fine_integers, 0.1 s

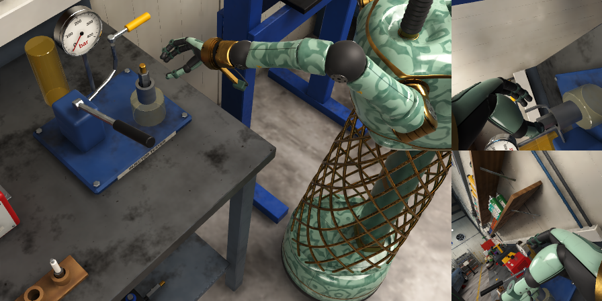R 433 -144 366, 29 95 -8, 96 -28 9, 81, tips 13 -10 103, 18 89 104, 3 90 105. L 567 4 173, 83 14 -55, -19 98 -4, 40, tips 13 -13 105, 20 -66 106, 6 -65 105. Camera 489 828 1011, -4 -58 -82, -100 4 2
43314,-14405,36612,-14574,-11864,-14322,8060,1259,-1032,10331,1784,8896,10429,337,8961,10529,56660,387,17313,-2244,21364,670,3951,1268,-1337,10454,1971,-6555,10560,559,-6541,10494

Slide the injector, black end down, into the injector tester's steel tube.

43323,-14415,36613,-14595,-11862,-14322,8060,1258,-1031,10331,1785,8896,10429,337,8961,10529,53798,-19,19116,-2226,21393,678,3972,1247,-1315,10452,1965,-6547,10562,563,-6549,10490
